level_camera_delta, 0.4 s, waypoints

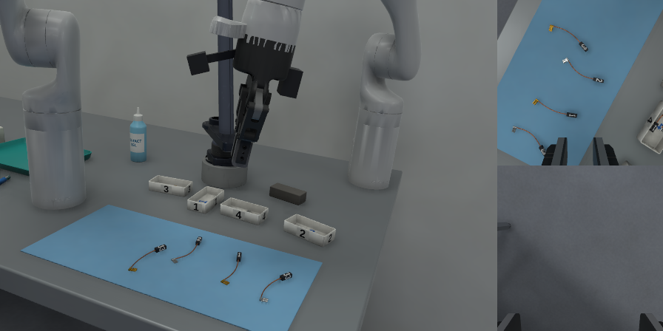R -419 123 263, 0 100 0, -95 0 -31, 85. L 3 171 584, -15 99 0, -9 -1 100, 21. Camera 344, 2 32 95, 100 -7 0

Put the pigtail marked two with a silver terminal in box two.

R500500500 L481534517498447506500
